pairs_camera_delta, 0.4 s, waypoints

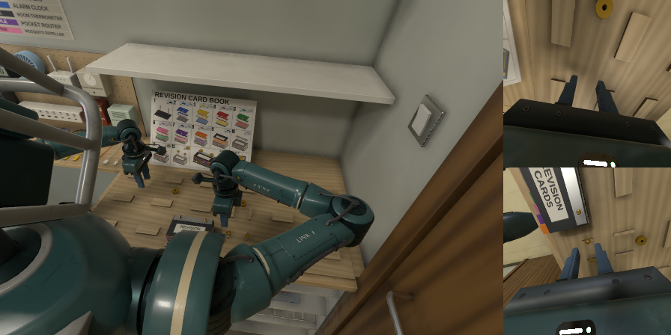R -78 152 749, -7 76 65, 12 -64 76, 28. L -389 46 899, -6 75 66, -11 65 -75, 36. Base. Camera 700, 6 -76 -65

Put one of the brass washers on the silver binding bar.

R: position x=+6 y=+47 z=+37 rotation rx=-0.2 ry=+0.1 rz=-0.1 | L: position x=+0 y=+0 z=+0 | base forward=+0 left=+0 turn_left=+0.0
